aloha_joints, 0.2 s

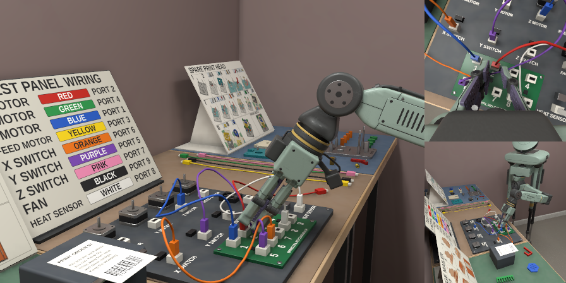R joints -66 87 73 103 -83 -76 -15, 820 86 905, 49 -21 -85, -37 -93 2, 23. Torso joints 599. Base. Camera 1065 800 1199, -23 -95 -22, -97 23 0
[-1.152, 1.512, 1.277, 1.800, -1.454, -1.325, -0.265, 0.19, 0.599, 0.000, 0.000, 0.000]

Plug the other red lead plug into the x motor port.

[-1.129, 1.546, 1.271, 1.769, -1.487, -1.374, -0.262, 0.25, 0.600, 0.000, 0.000, 0.000]
